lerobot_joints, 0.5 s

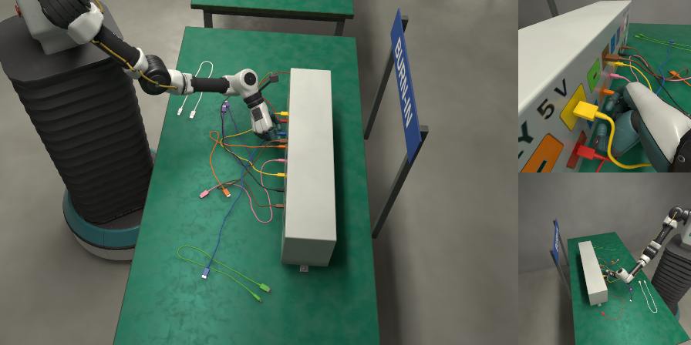R joints 27 8 42 -48 -66 151, 530 -457 40, 53 -32 -78, -52 -86 0, 14, tips 17 26 107, 17 67 107, 6 43 73, -10 41 63, -22 39 59. Torso joints 439. Base. Camera -70 -1353 1344, 29 50 -82, 89 -46 3
{"j1.pos": 26.8, "j2.pos": 7.9, "j3.pos": 42.2, "j4.pos": -48.2, "j5.pos": -66.0, "j6.pos": 150.8, "grip.pos": 15, "thumb_x.pos": 17.3, "thumb_y.pos": 26.1, "thumb_z.pos": 106.5, "index_x.pos": 17.2, "index_y.pos": 67.4, "index_z.pos": 107.3, "middle_x.pos": 6.3, "middle_y.pos": 43.5, "middle_z.pos": 73.5, "ring_x.pos": -9.8, "ring_y.pos": 40.6, "ring_z.pos": 63.4, "little_x.pos": -21.5, "little_y.pos": 38.9, "little_z.pos": 59.0, "t1.pos": 438.9, "forward.pos": 0.0, "left.pos": 0.0, "turn_left.pos": 0.0}

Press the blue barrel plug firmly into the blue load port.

{"j1.pos": 22.0, "j2.pos": 7.8, "j3.pos": 52.2, "j4.pos": -46.4, "j5.pos": -70.0, "j6.pos": 147.1, "grip.pos": 13, "thumb_x.pos": 17.0, "thumb_y.pos": 27.6, "thumb_z.pos": 106.8, "index_x.pos": 17.1, "index_y.pos": 66.1, "index_z.pos": 107.5, "middle_x.pos": 6.2, "middle_y.pos": 43.8, "middle_z.pos": 73.7, "ring_x.pos": -9.8, "ring_y.pos": 40.6, "ring_z.pos": 66.0, "little_x.pos": -21.3, "little_y.pos": 38.8, "little_z.pos": 59.3, "t1.pos": 438.9, "forward.pos": 0.1, "left.pos": -0.1, "turn_left.pos": 0.0}
